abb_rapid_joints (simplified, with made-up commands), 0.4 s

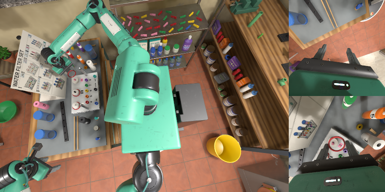R joints 97 62 -106 104 -90 80 -97, 564 -371 1019, 0 -1 -100, -66 -75 1, 58. L joints 97 46 -90 110 -83 93 -56, 544 198 1129, -1 0 -100, -87 50 1, 69. Torso joints 718. Base. Camera 65 118 1836, -1 -31 -95, -100 8 -1
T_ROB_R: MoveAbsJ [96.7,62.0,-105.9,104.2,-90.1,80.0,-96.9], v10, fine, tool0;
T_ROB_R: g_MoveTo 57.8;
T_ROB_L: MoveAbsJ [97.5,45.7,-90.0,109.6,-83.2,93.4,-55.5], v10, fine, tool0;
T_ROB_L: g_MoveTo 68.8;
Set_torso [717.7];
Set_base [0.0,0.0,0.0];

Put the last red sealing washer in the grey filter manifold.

T_ROB_R: MoveAbsJ [93.7,59.3,-106.2,104.4,-91.8,77.1,-95.5], v100, fine, tool0;
T_ROB_R: g_MoveTo 52.8;
T_ROB_L: MoveAbsJ [97.5,45.8,-90.0,109.7,-83.2,93.3,-55.5], v10, fine, tool0;
Set_base [0.0,-0.2,0.0];
